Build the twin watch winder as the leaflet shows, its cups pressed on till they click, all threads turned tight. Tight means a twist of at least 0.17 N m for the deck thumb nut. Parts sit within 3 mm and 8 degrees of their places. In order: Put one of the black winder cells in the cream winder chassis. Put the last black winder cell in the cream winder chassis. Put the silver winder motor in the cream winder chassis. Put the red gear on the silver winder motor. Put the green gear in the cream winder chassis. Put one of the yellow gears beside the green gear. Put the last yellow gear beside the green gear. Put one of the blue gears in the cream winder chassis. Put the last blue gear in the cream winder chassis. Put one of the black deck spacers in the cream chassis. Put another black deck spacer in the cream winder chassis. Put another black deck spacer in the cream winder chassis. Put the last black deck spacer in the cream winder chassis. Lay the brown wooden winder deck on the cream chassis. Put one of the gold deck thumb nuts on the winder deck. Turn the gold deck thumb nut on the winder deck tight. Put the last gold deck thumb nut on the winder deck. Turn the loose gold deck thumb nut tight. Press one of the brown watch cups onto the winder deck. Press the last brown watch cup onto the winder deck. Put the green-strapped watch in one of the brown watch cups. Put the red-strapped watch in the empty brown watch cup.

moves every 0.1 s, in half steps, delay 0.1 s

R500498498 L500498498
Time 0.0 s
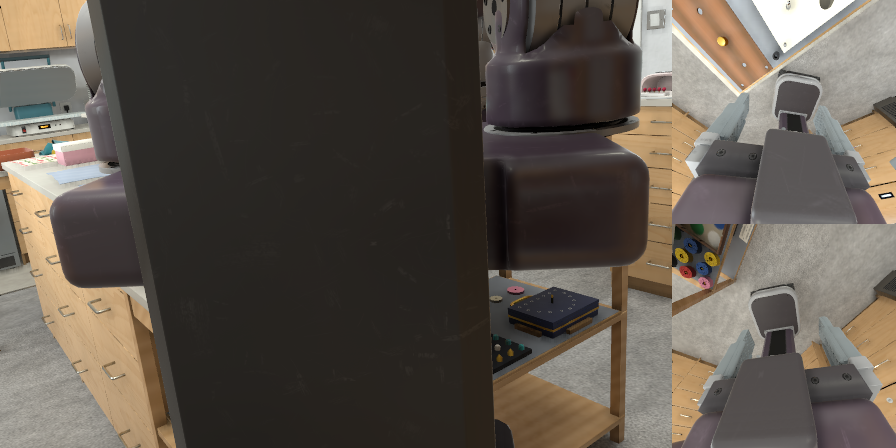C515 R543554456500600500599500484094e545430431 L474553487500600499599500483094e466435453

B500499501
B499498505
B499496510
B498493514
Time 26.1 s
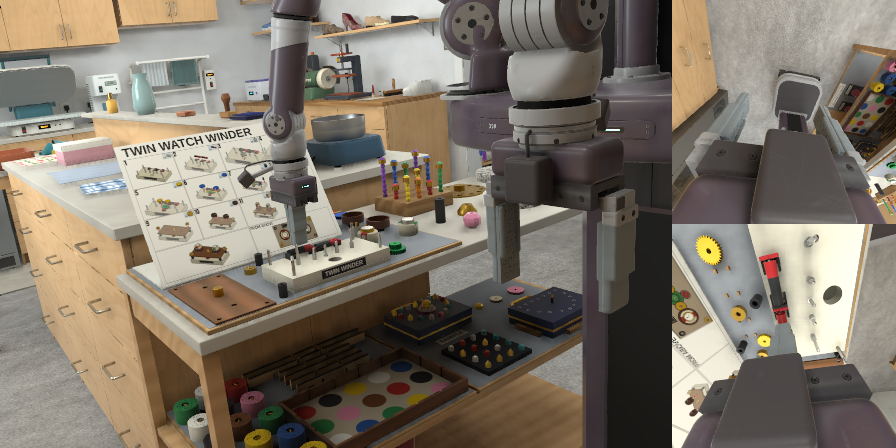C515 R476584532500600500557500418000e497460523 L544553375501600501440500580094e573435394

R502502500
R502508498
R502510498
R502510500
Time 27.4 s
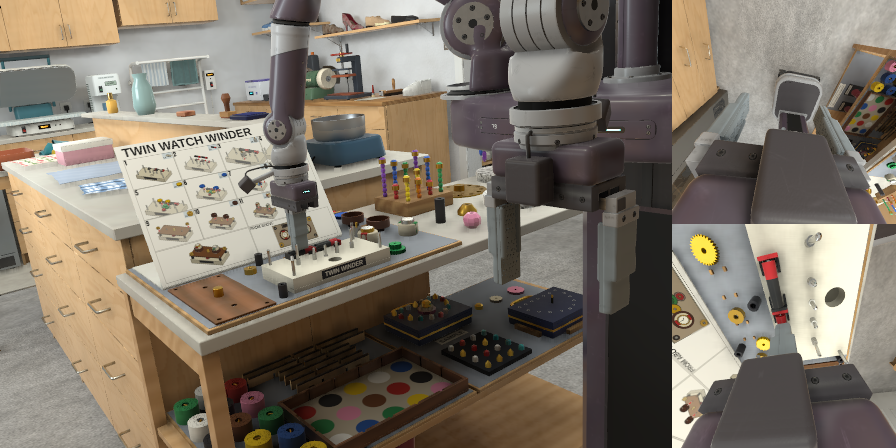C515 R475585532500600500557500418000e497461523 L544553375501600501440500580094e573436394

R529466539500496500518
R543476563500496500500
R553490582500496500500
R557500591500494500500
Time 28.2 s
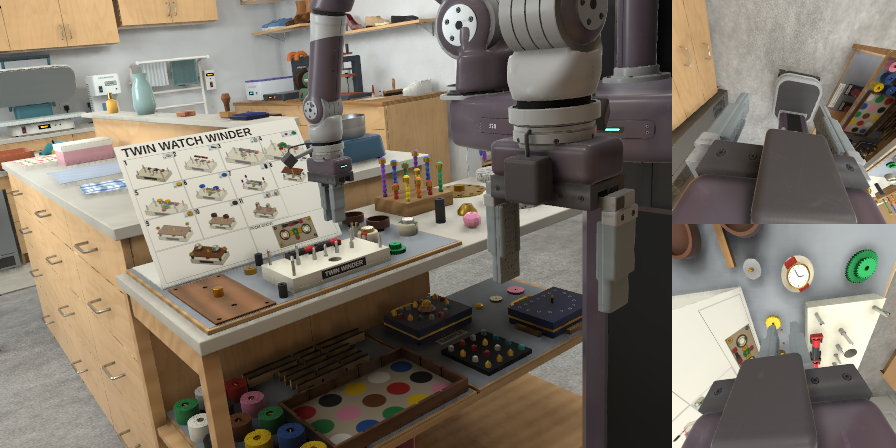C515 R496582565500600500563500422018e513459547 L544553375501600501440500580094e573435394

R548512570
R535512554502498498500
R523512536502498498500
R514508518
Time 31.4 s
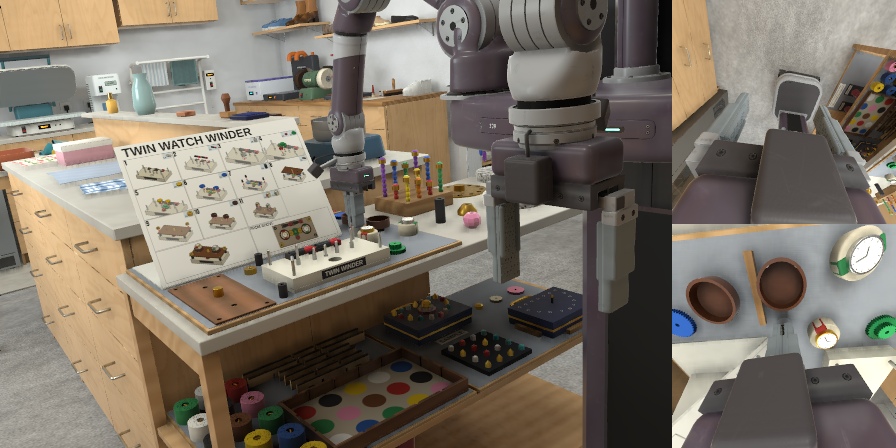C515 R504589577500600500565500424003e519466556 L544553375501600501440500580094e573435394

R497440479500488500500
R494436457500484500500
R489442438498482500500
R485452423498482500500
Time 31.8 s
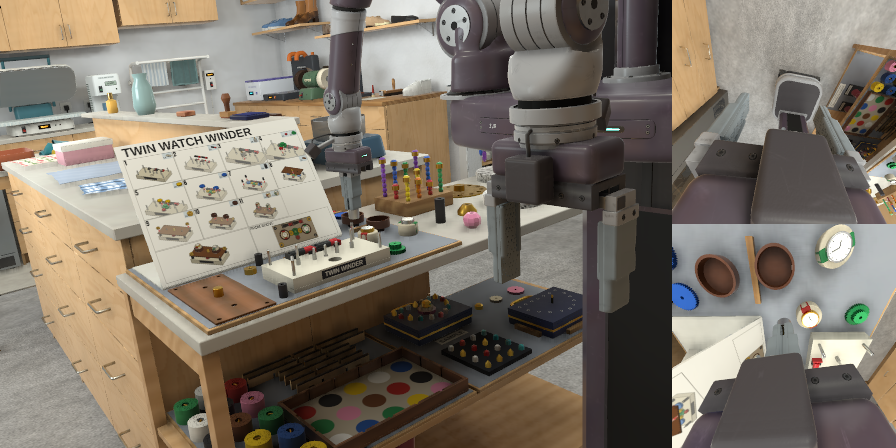C515 R503578571500600501572501431003e519457550 L544553375501600501440500580094e573435394

R484464415498482500500
R483474411498480500500
R483482409498480500500
R483490409498480502500
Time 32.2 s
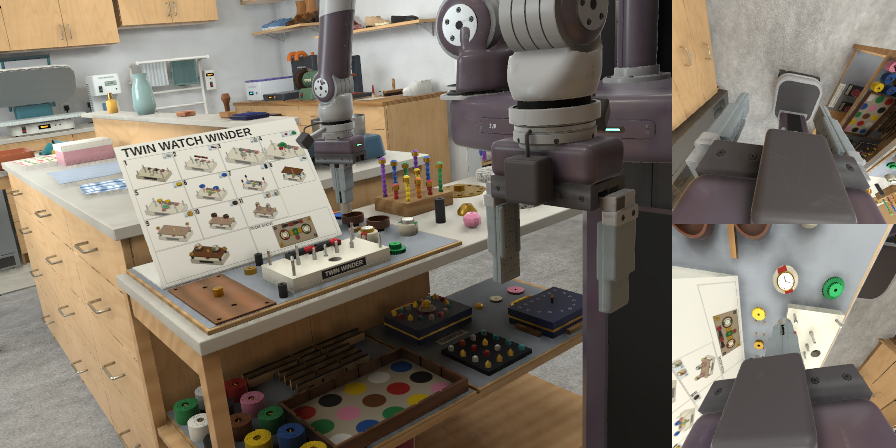C515 R499571552500600501582500442003e516447538 L544553375501600500440500580094e573435394

R481498408498480502500
R483508407498480500500
R483518411498482500500
R485532421500482502500
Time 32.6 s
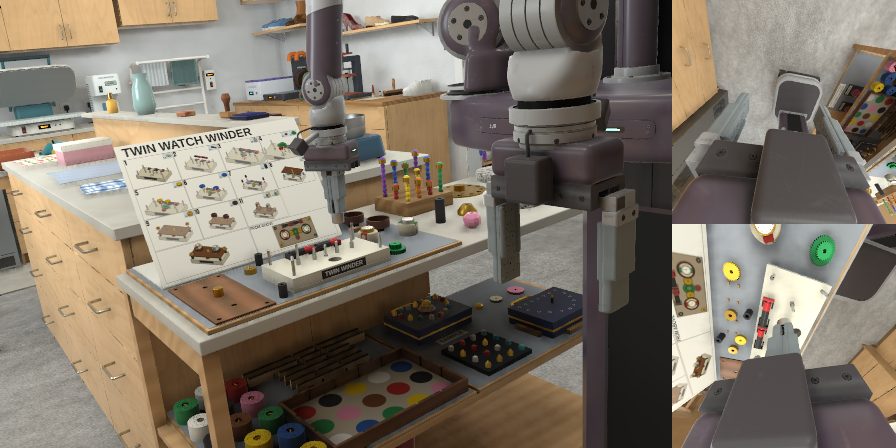C515 R494572530500600501590500457003e509446523 L544553375501600500440500580094e573435394

R489542436500482502500
R494544459498486500500
R499540480498490500500
R501522494
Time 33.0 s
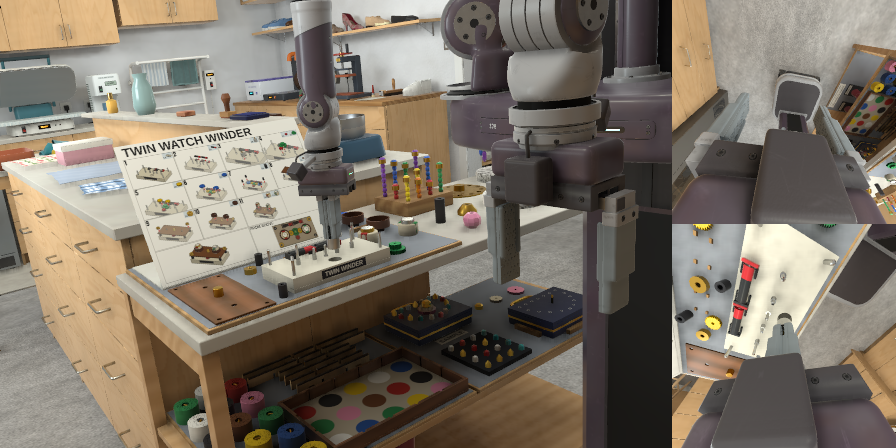C515 R492581521500600500594500467003e502454518 L544553375501600501440500580094e573435394

R502506498
hold
hold
R502500498502500500500e515504492 Le498500500
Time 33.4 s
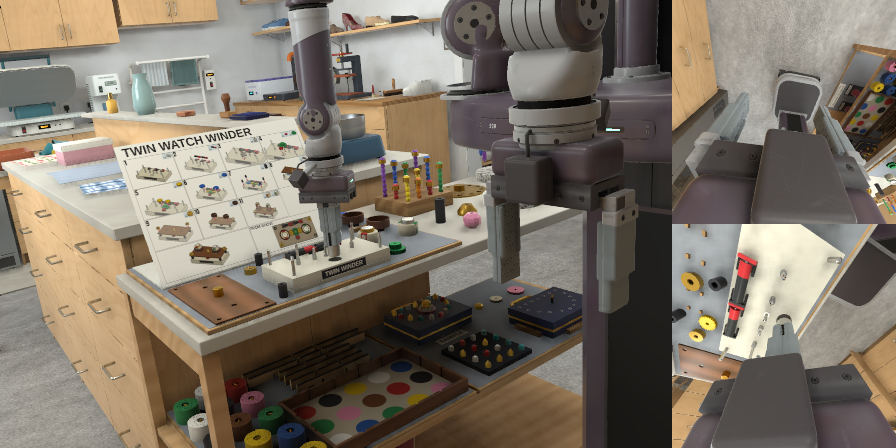C515 R492582521500600500594500467003e501455518 L544553375501600501440500580094e573435394

R502504500
R504506501
R502510500
R500516500
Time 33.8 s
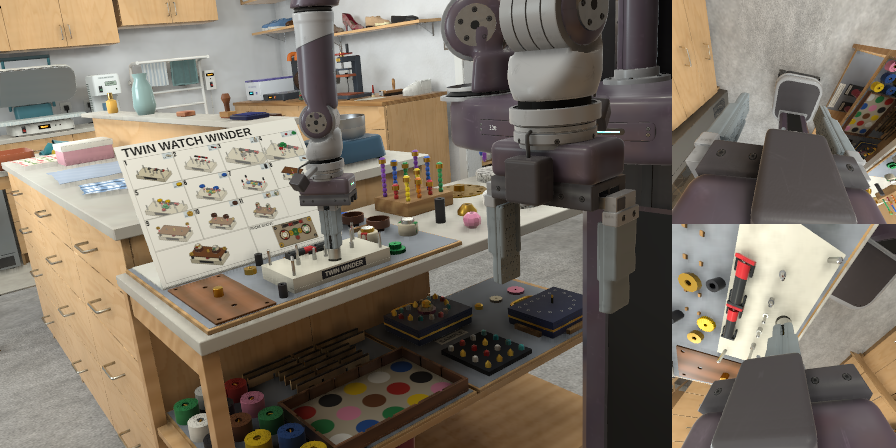C515 R492584521500600501594500467003e504458516 L544553375501600501440500580094e573435394

R502518500
R502516500
R502516500
R502512500
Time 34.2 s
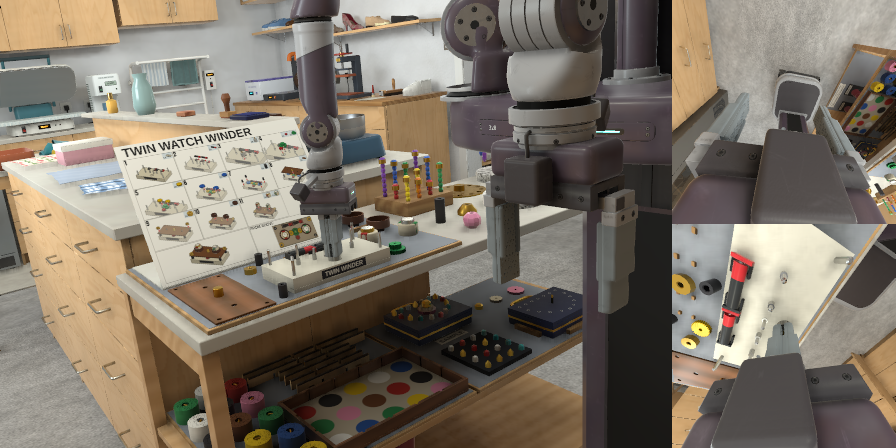C515 R492589521500600501594500467003e503462517 L544553375501600501440500580094e573435394

R502506500
hold
hold
R502500500500500500510
hold
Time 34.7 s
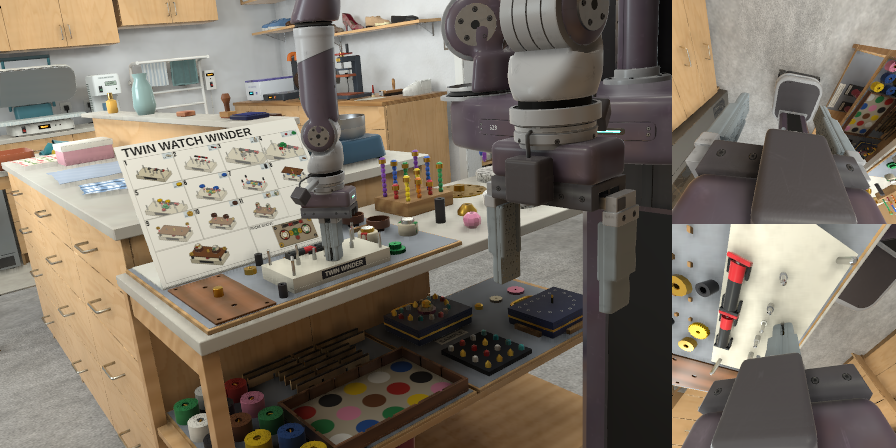C515 R492589521500600501594500467003e503463517 L544553375501600501440500580094e573435394

hold
hold
R502494500
R502482500
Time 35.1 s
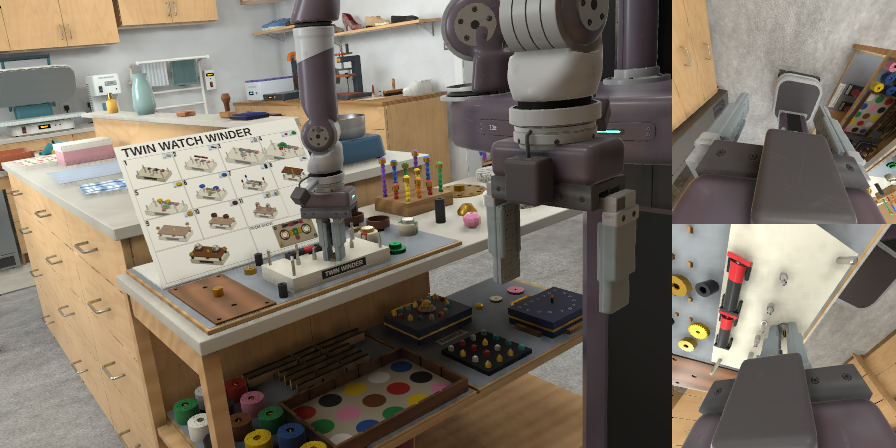C515 R492589521500600501594500467013e503462517 L544553375501600501440500580094e573435394

R501464504
R501450510500498500500e499454508 Le502500500
R505448533500496500513e500452528 Le504500501
R517458567500494500500
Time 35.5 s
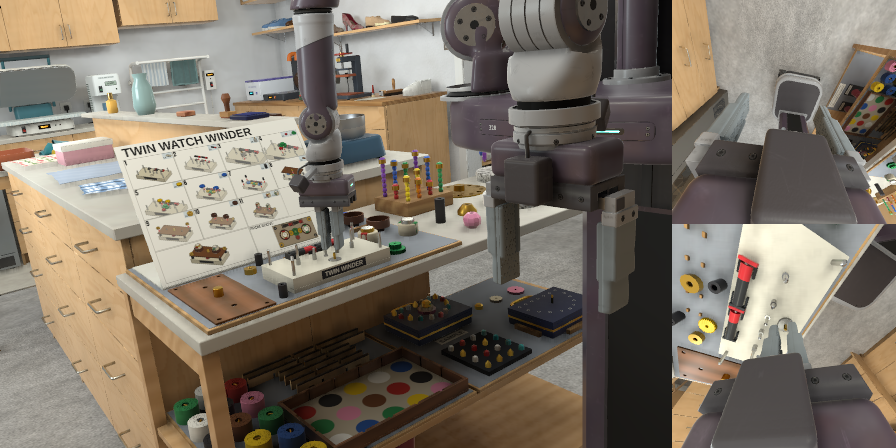C515 R492581523500600501595500468013e504453519 L544553375501600501440500580094e573435394

R529472589500494500500
R537480594498496500500
R539486597500494500500
R538490599500492500500
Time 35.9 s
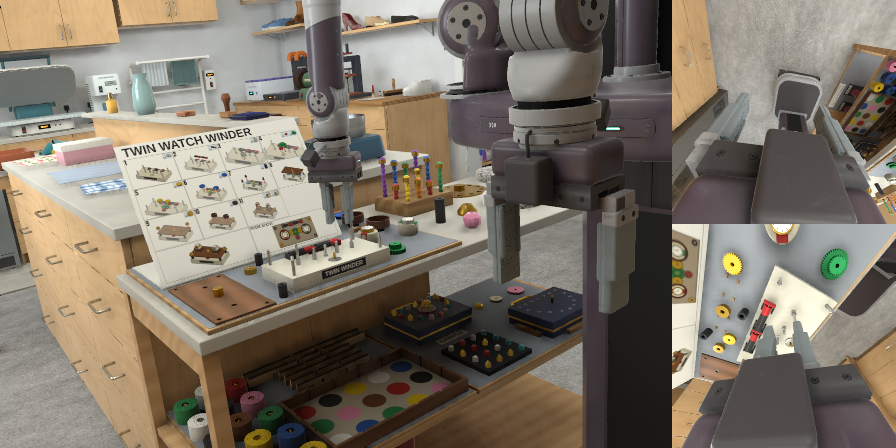C515 R497576539500600500596500471026e508449532 L544553375501600501440500580094e573436394

R534494598500492498500
R530496601500488498500
R523498604502484500500
R515502603502482500500
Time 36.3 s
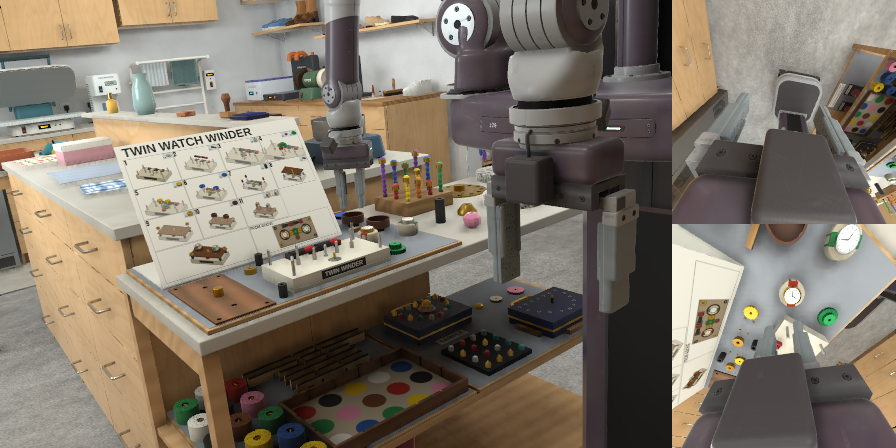C515 R504575560500600499598500479026e517450545 L544553375501600501440500580094e573436394

R509504602502478498500
R503504604502474498500
R495506602502472500500
R489508603502468500500
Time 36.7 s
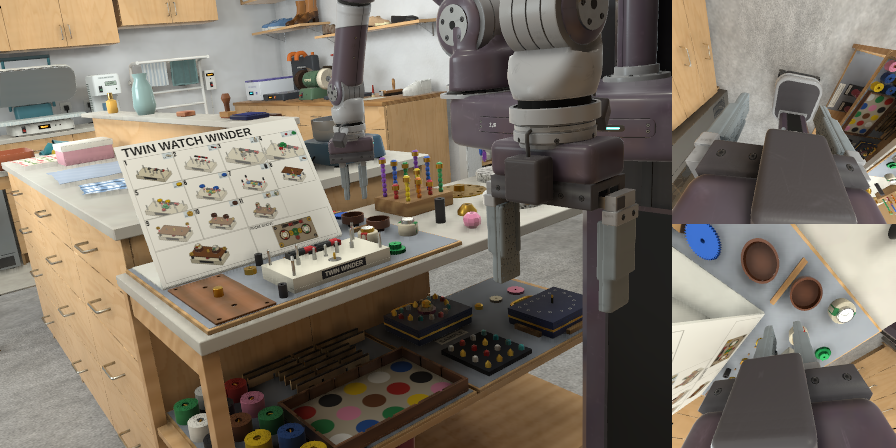C515 R505575583500600499600500495026e523456556 L544553375501600501440500580094e573436394

R483508603510466501500
R477510606522464503500
R471512605529462506500
R465514602533460509500
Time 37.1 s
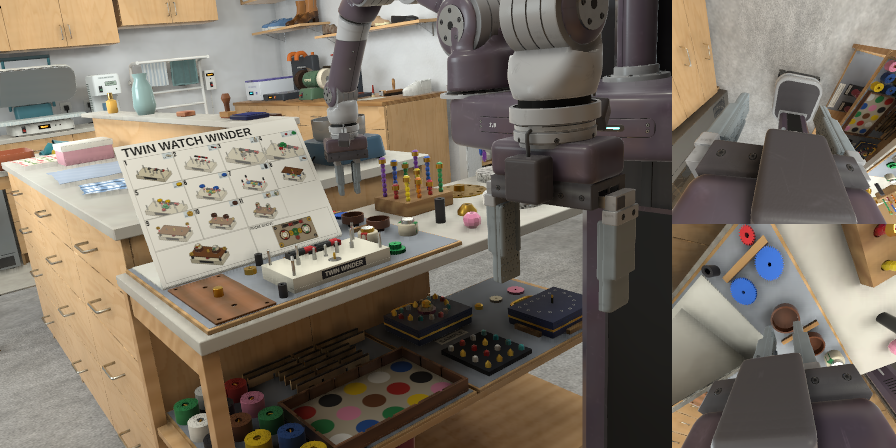C515 R501578608497600509597501524026e523468564 L544553375501600501440500580094e573436394

R462516597533462511500
R459520587529464512500
R464522568523470511500
R476524543517476509500
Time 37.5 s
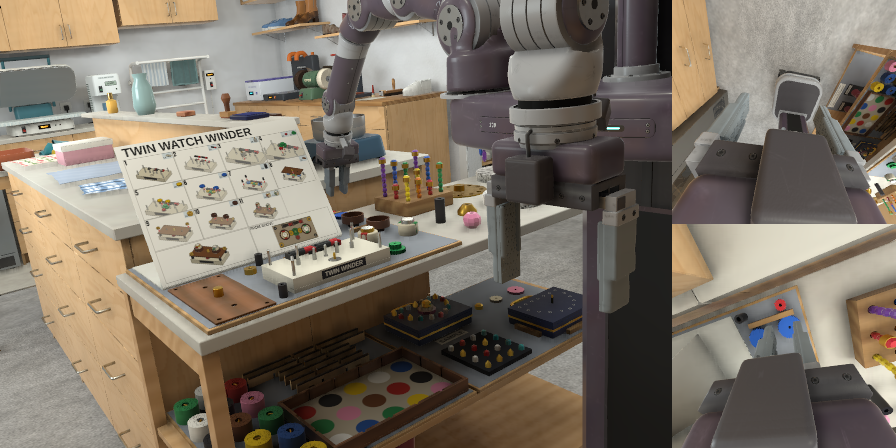C515 R492583628485595526587500549026e524481568 L544553375501600501440500580094e573436394

R486518524513484508500
hold
hold
hold
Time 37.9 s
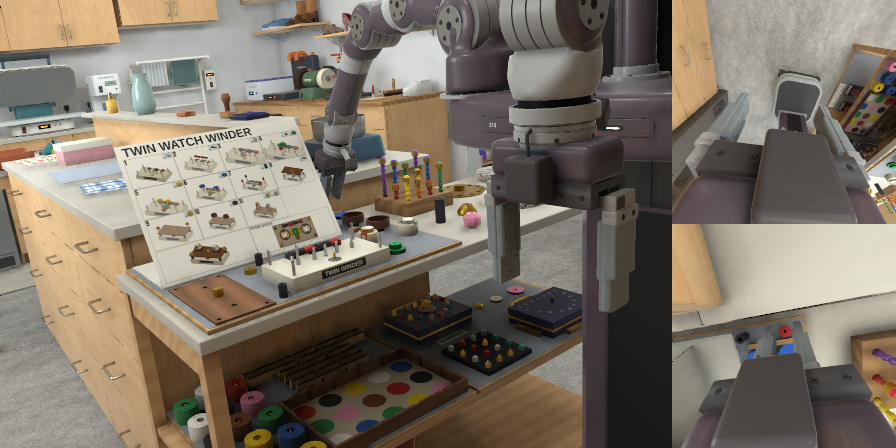C515 R489586633479593531582500557026e524485569 L544553375501600501440500580094e573436394

hold
R498506500
R496516499
R498526500
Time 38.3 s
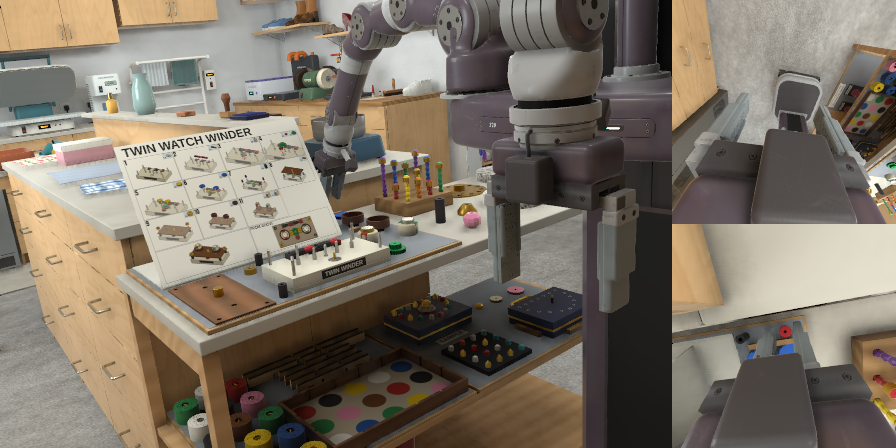C515 R489587633478593531582500557026e524487569 L544553375501600501440500580094e573436394

R500530498
R502528498500500500500
R502522498
R502512500
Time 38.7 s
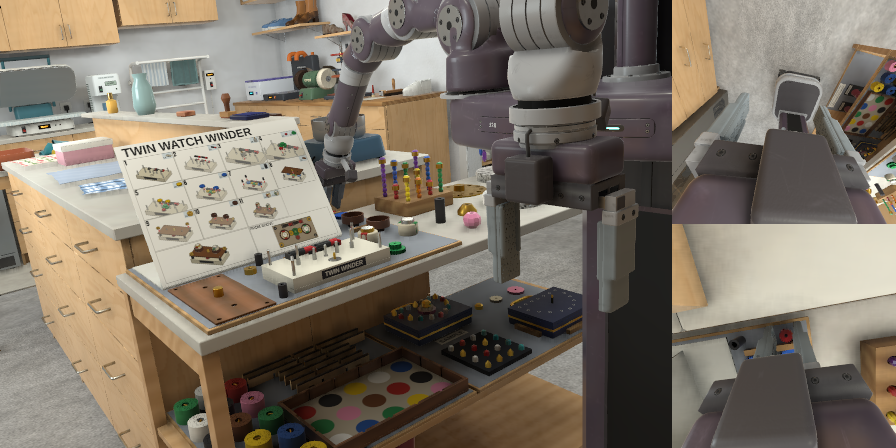C515 R489594633479593531582500557026e524493569 L544553375501600501440500580094e573436394

R500506498
hold
hold
R502498500500500500473
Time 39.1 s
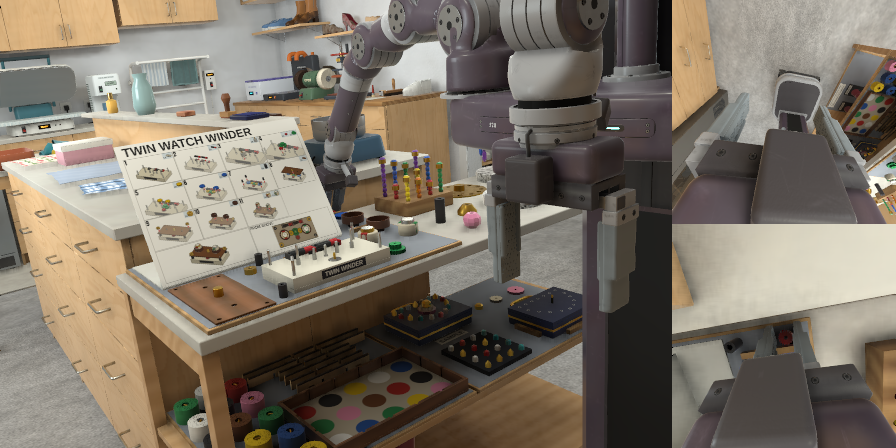C515 R489595633479593531582500557026e524494569 L544553375501600501440500580094e573436394

hold
hold
hold
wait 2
R502486498
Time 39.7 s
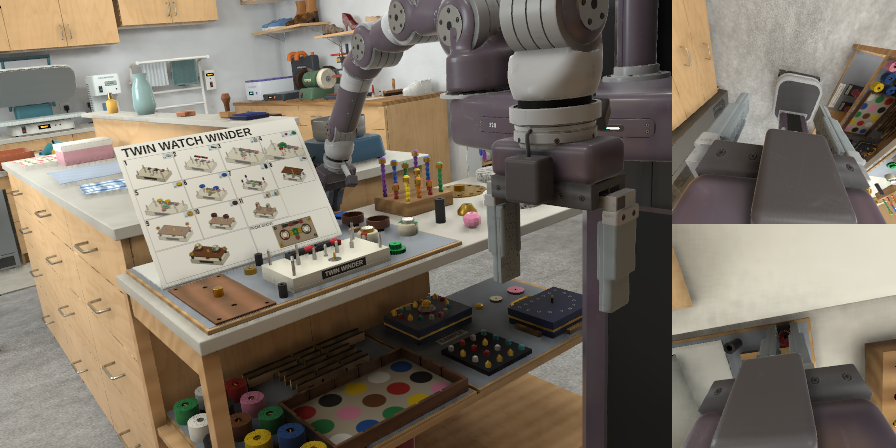C515 R489595633479593531582500557018e524494569 L544553375501600501440500580094e573436394

R503472494
R509458483
R517450466
R526450443498502500500
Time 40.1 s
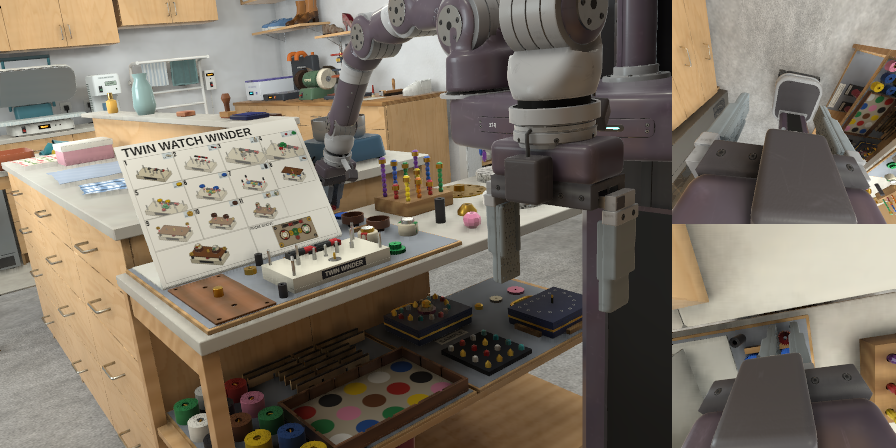C515 R490589631478592531582500557018e524483568 L544553375501600500440500580094e573436394

R534456422498504500500
R537462410498506500500
R538468404498506500500
R534474402498506500500
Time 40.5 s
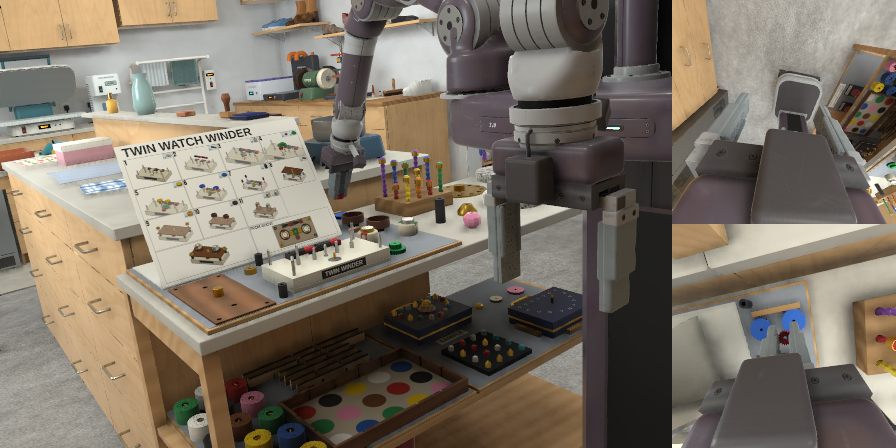C515 R496580614479592532584500554018e527467559 L544553375501600500440500580094e573436394

R533478400498506500500
R527482399
R523484396498498500500
R517486397498492500500
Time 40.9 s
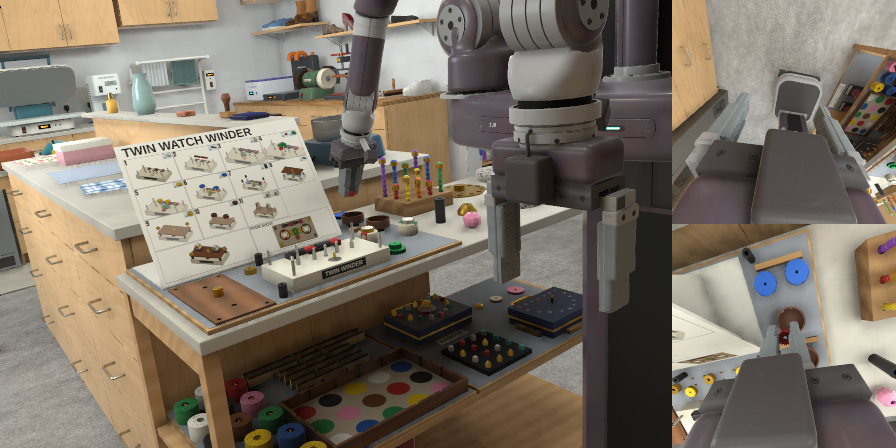C515 R502575592480593533585500552018e532461542 L544553375501600500440500580094e573436394

R510488400498488500500
R505492424498490500500
R503496452498492500500
R501498466498492500500
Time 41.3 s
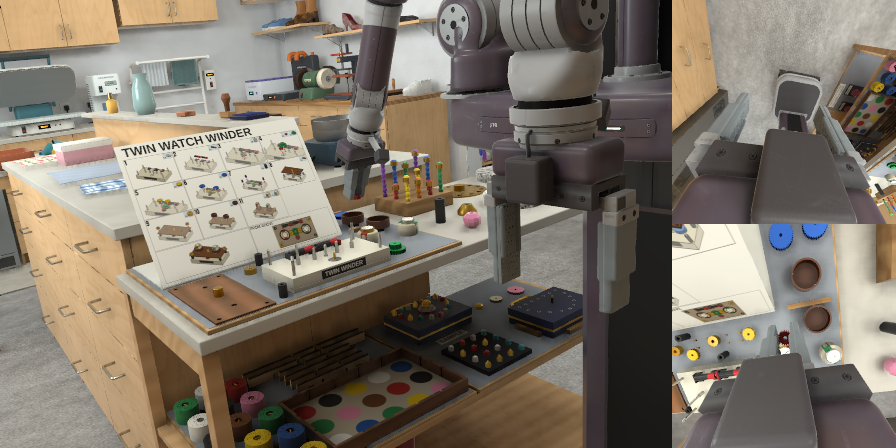C515 R504573574478593531582500558018e537458528 L544553375501600501440500580094e573436394

R501496468500492500500
R499494465500494500500
R499494464500494500500
R494496443500486500500e498488475
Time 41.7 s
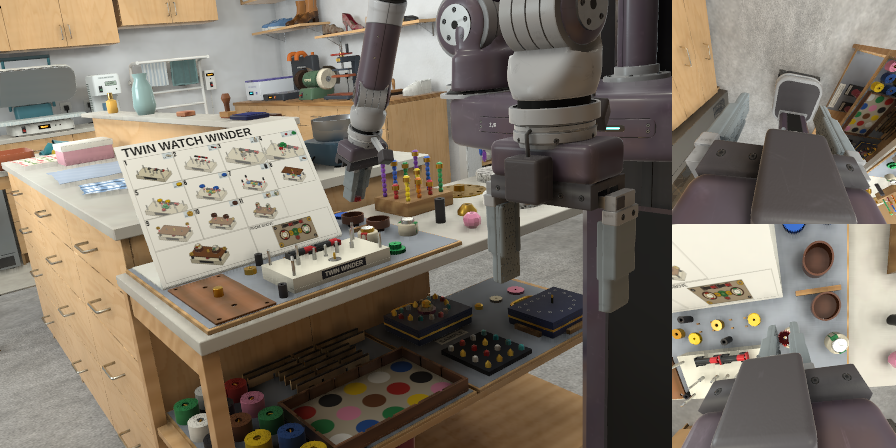C515 R504572567477593530579499562018e538457523 L544553375501600501440500580094e573436394

R488498415500476502500e480472487 Le506502503
R479498394498470502500
R469502392498470502500
R467510396498470502500
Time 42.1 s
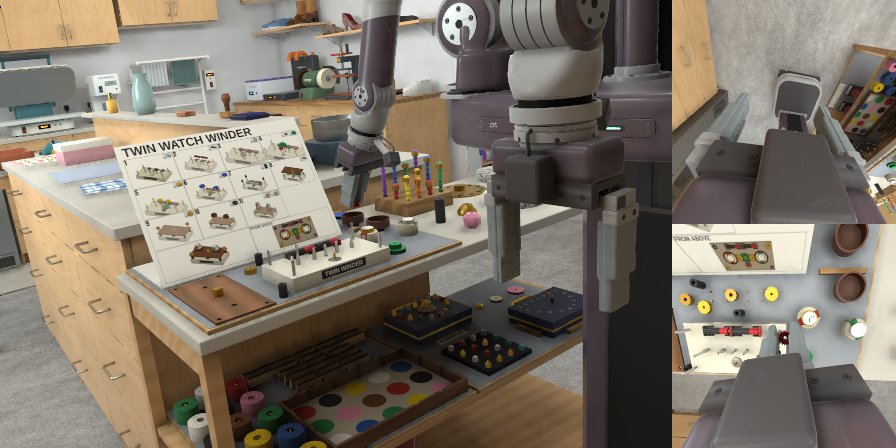C515 R501572552473593526569499573018e535453520 L544553375501600500440500580094e573436395

R462514398498470502500
R463524410498470500500
R467532422498474500500
R478534444498482502500
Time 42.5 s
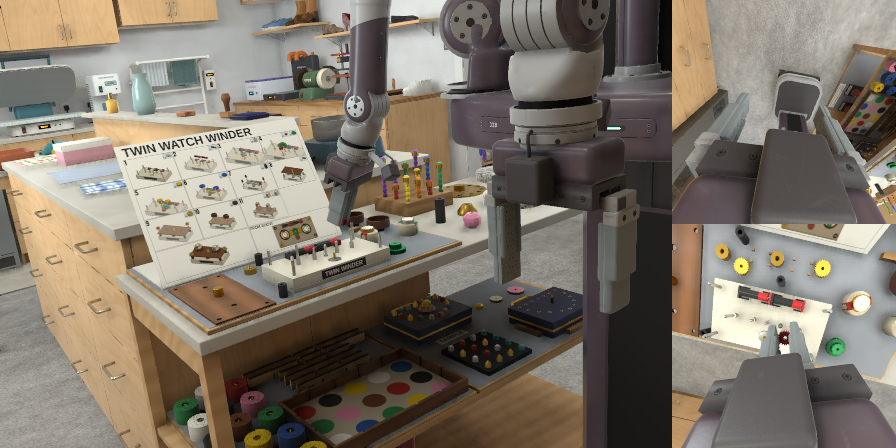C515 R493576528468593519549499587018e526456510 L544553375501600501440500580094e573436395

R489532462498488502500e493520491 Le495496495
R497520481
Re438500511
hold
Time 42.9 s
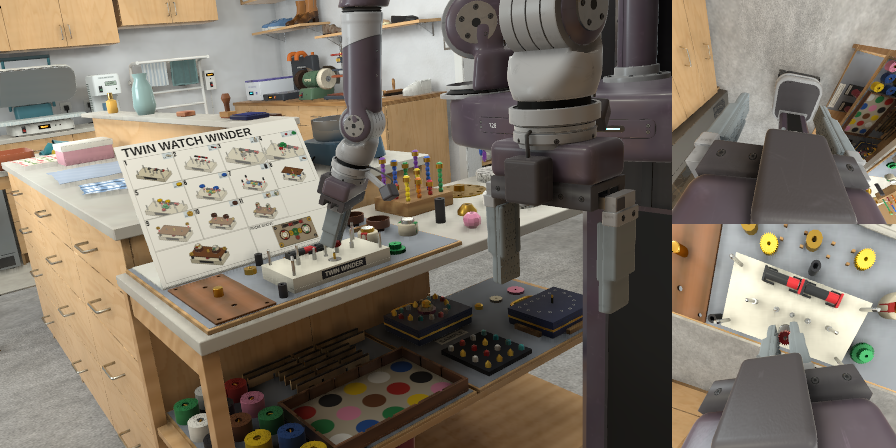C515 R491582522466593516543500590018e524460508 L544553375501600501440500580094e573435394

R502498500
hold
R500500500e492500501
R500504502e488502502
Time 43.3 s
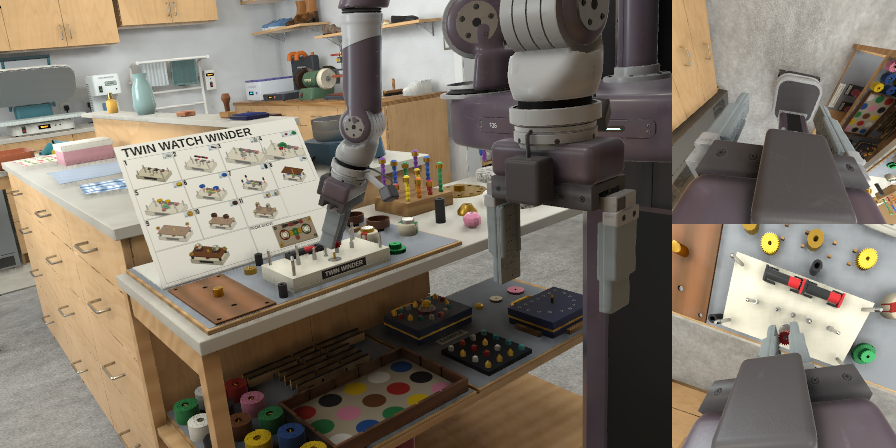C515 R491582521466593516543500590018e524460508 L544553375501600501440500580094e573435394

R500508502e485506504
R502512502e483510504
R502516500e481516505
R502520500e481520505
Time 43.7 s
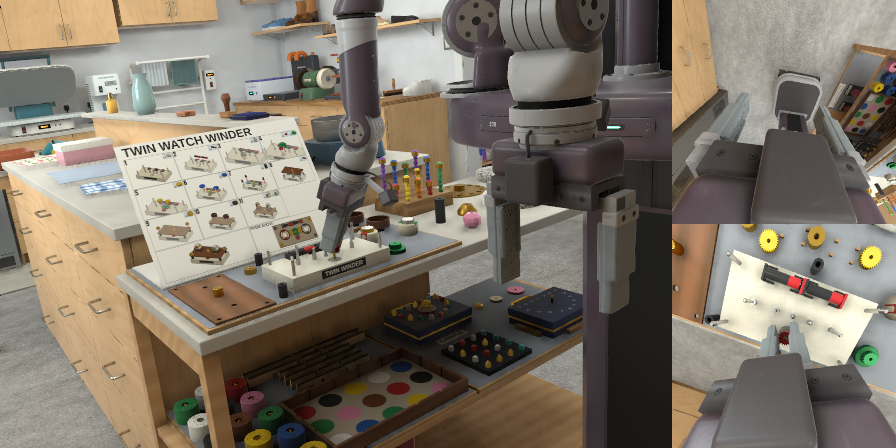C515 R490585522466593516543500590018e520463510 L544553375501600501440500580094e572435394

R502516500e483516504
R502508500e488508502
Re492504501
hold
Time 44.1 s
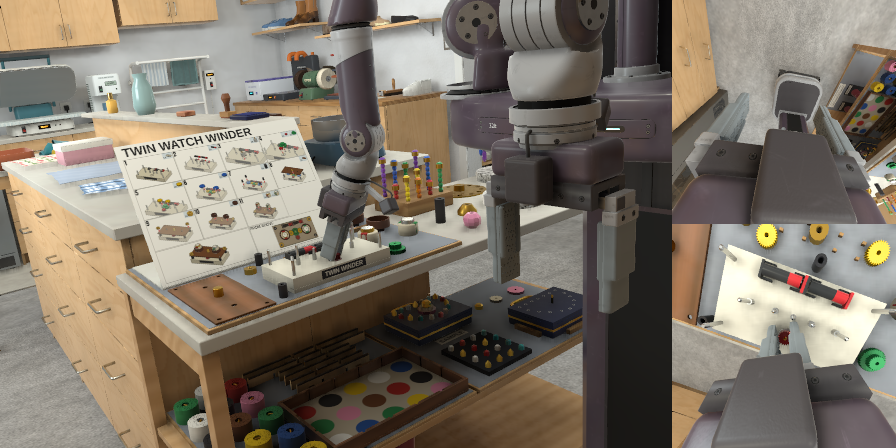C515 R490588522466593516543500590018e517465510 L544553375501600501440500580094e573435394

hold
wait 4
R504498503
hold
R502498500
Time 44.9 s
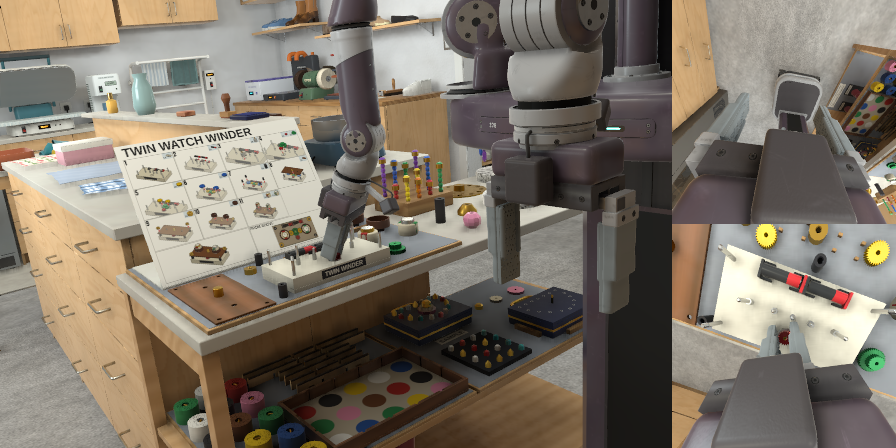C515 R490588522466593516543500590018e517465511 L544553375501600501440500580094e573435394

hold
R502498500500500500510
R502498500500500500508
hold
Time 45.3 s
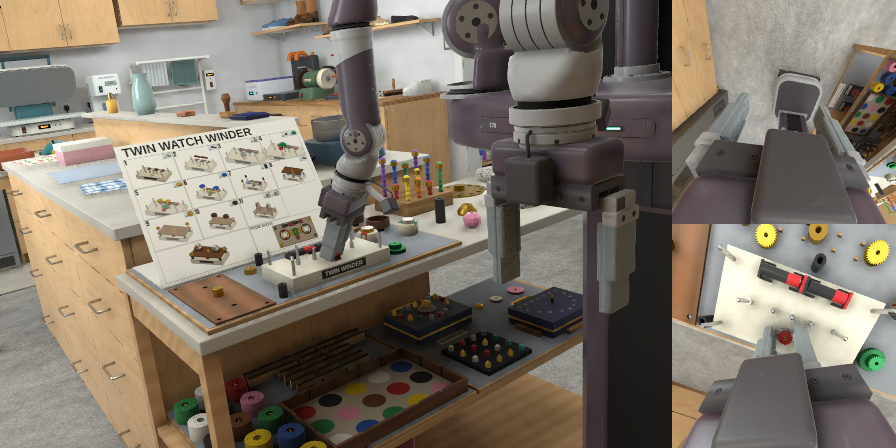C515 R490588522466593516543500590027e517465511 L544553375501600501440500580094e573435394

hold
R502494500
R502484500
R504472501500500498500e498474502 Le502500500
R506462501497500493500e495460503 Le504500501
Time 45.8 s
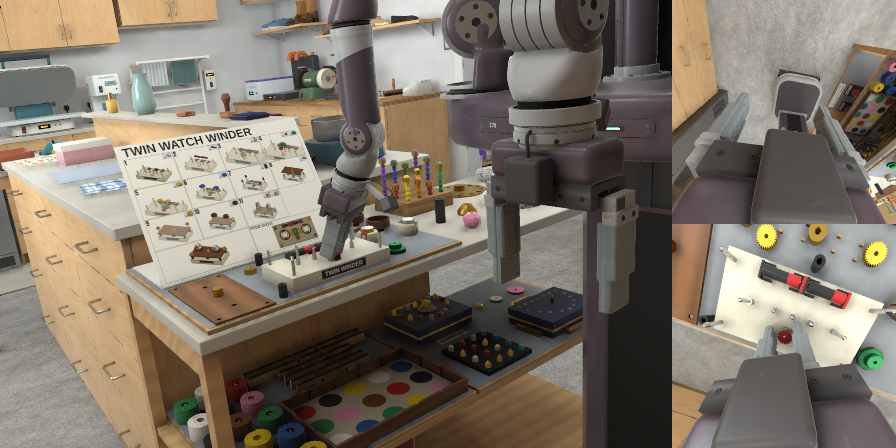C515 R490586522467593516543500590026e518464511 L544553375501600501440500580094e573435394

R512462504492502485510
R523466511489506476500
R532472517486510470500
R538478520482512469500
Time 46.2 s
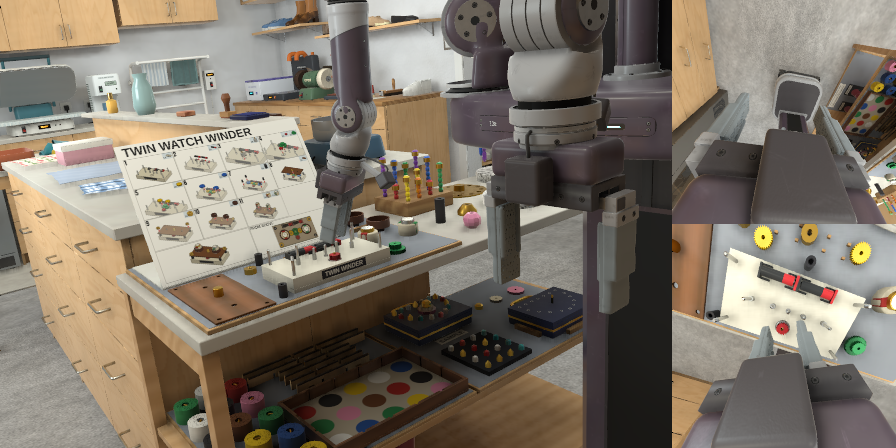C515 R494578523480597511545500589036e517452514 L544553375501600501440500580094e573436394

R543484524484500471500
R554490534491472478500
R562496543496446485500
R573504553499430492500e513500566 Le502500500
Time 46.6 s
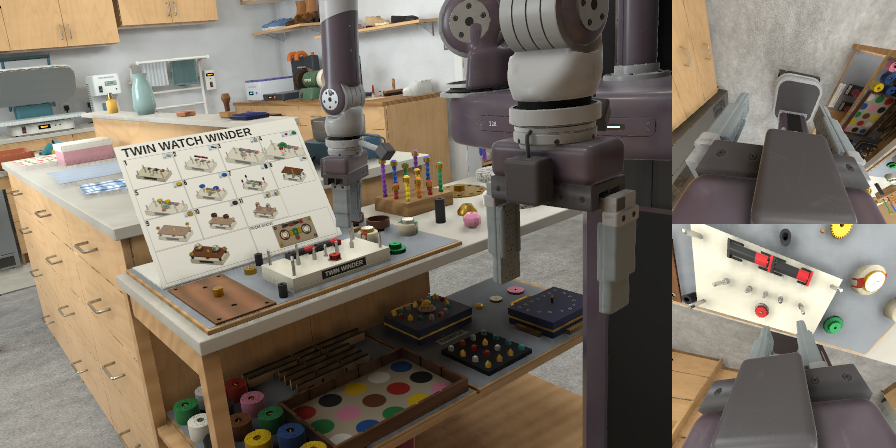C515 R503575530498600501535500594036e517448524 L544553375501600501440500580094e573436394

R578516558501422496500e514512583 Le504500501
R575532555500420498500e524528582
R560540547502424500500
R538542528502434500500
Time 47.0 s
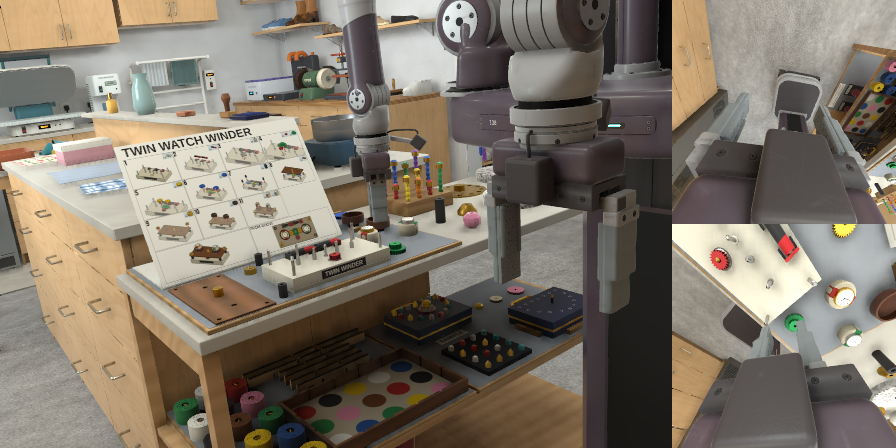C515 R519579542500600500478500598036e522453541 L544553375501600501440500580094e573436395

R520534513502452500500
R509518505502476500500
hold
hold
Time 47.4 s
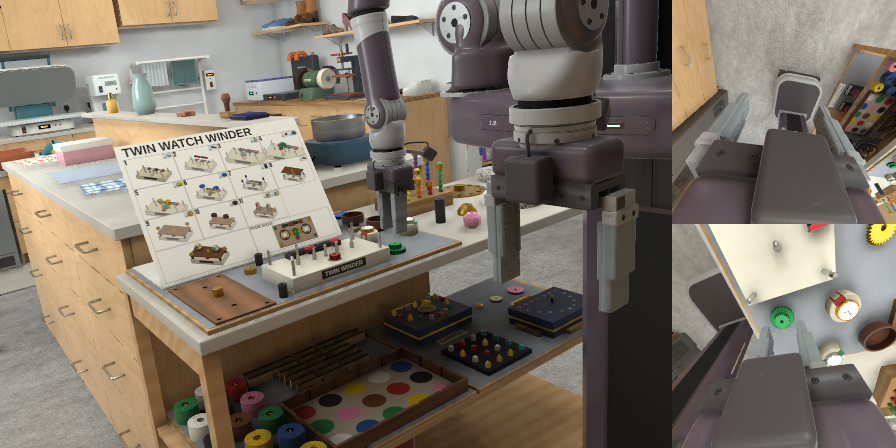C515 R522585545499600500451500587036e523458545 L544553375501600501440500580094e573436395

R501506496500500498500
R499516492
R499524494
R500528498
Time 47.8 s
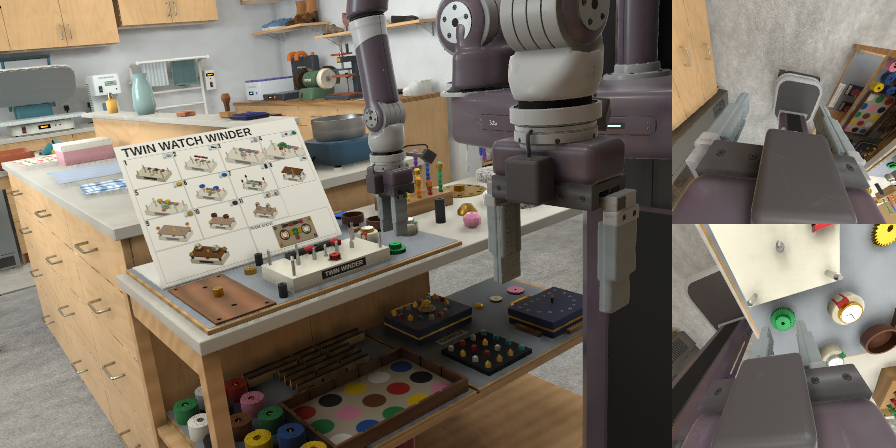C515 R522587544500600500451500587036e521460545 L544553375501600501440500580094e573436395

R502526500
R502520498
R502512498
R502508500
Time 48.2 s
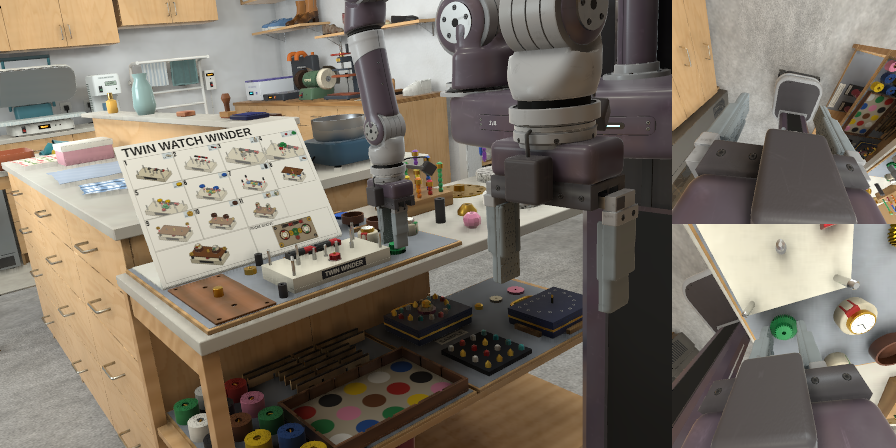C515 R522593543501600500451500587036e519466547 L544553375501600501440500580094e573436395

hold
hold
R500498498500500500464
hold
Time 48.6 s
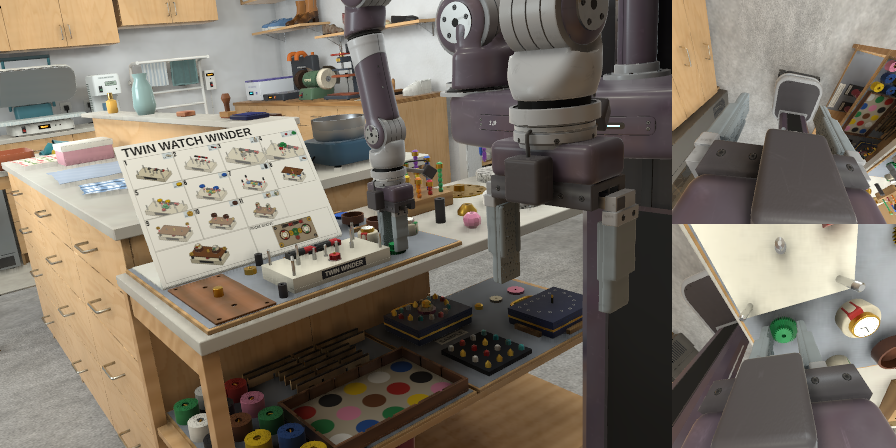C515 R522594544500600500451500587036e519467547 L544553375501600501440500580094e573436395

hold
R502498500
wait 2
R502486498
R502472498
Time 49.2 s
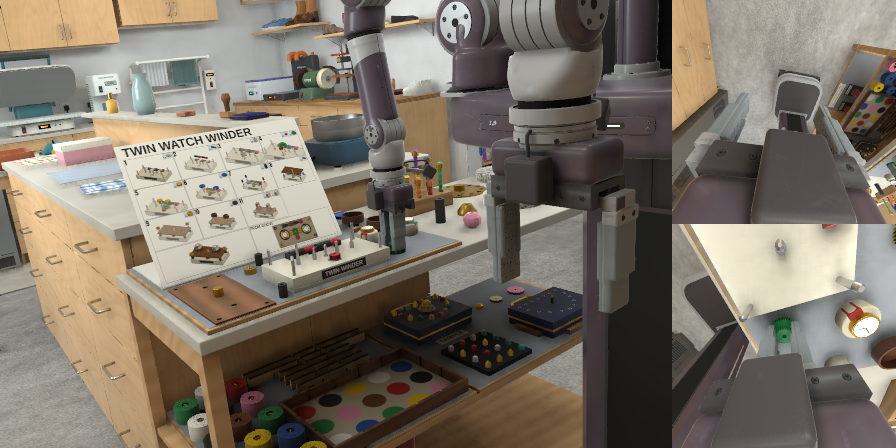C515 R522594544501600500451500587021e519467547 L544553375501600501440500580094e573436395

R500454498
R495438495500498500500
R478432487500496500500
R457436478500494500500
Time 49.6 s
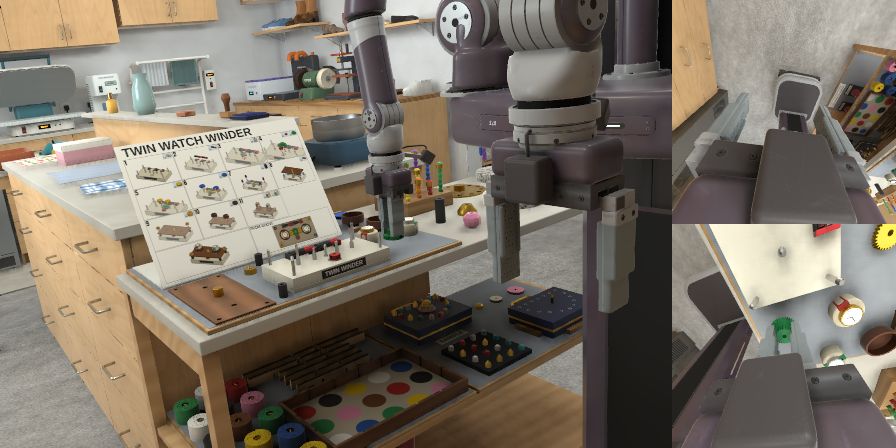C515 R521583543500600501450500587021e520454541 L544553375501600500440500580094e573436395

R440450469498494500500
R427466463498494500500
R419480462498494500500
R417492462500494500500
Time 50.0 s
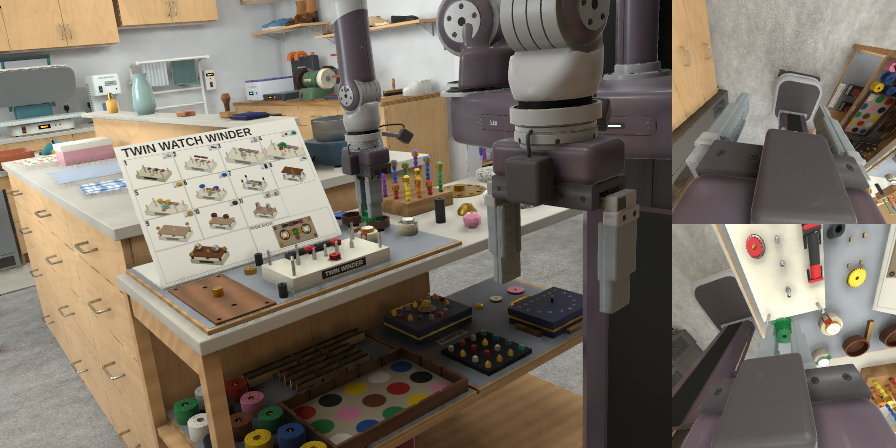C515 R509574537500600501447500585021e514447533 L544553375501600501440500580094e573436395

R420504466500494502500
R428514467500496500500
R445520474500496500500
R470522484
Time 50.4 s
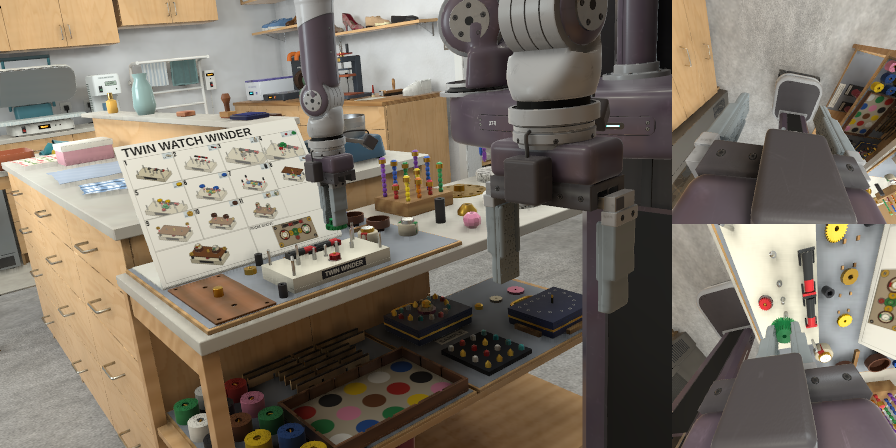C515 R491576529501600500443501582021e501450523 L544553375501600501440500580094e573436395

R487514492
R498504498
hold
hold
